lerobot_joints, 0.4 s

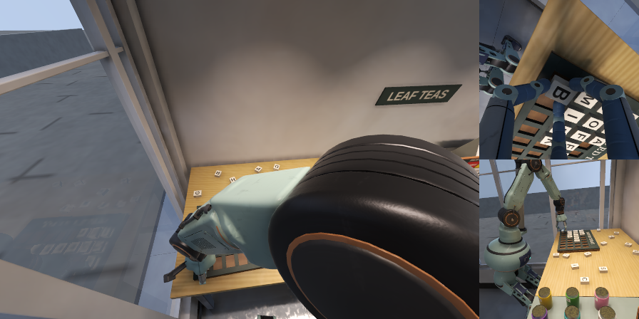R joints -56 21 120 -19 30 56, 216 358 50, 4 5 -100, 96 28 5, 30, tips 0 -22 146, 21 12 146, -20 11 146. Torso joints 173. Base. Camera 62 220 671, 74 9 -66, 12 -99 0
{"j1.pos": -56.1, "j2.pos": 21.3, "j3.pos": 120.4, "j4.pos": -19.0, "j5.pos": 29.6, "j6.pos": 55.5, "grip.pos": 21, "thumb_x.pos": 0.0, "thumb_y.pos": -22.1, "thumb_z.pos": 145.8, "index_x.pos": 21.0, "index_y.pos": 12.3, "index_z.pos": 145.8, "middle_x.pos": -20.4, "middle_y.pos": 11.1, "middle_z.pos": 146.3, "t1.pos": 173.4, "forward.pos": 0.0, "left.pos": 0.0, "turn_left.pos": 0.0}

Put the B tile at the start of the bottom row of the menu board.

{"j1.pos": -54.4, "j2.pos": 21.1, "j3.pos": 122.0, "j4.pos": -14.2, "j5.pos": 25.2, "j6.pos": 50.0, "grip.pos": 11, "thumb_x.pos": 0.0, "thumb_y.pos": -15.9, "thumb_z.pos": 143.2, "index_x.pos": 11.2, "index_y.pos": 7.7, "index_z.pos": 141.7, "middle_x.pos": -9.4, "middle_y.pos": 8.1, "middle_z.pos": 142.3, "t1.pos": 173.4, "forward.pos": -0.2, "left.pos": 0.0, "turn_left.pos": 0.0}
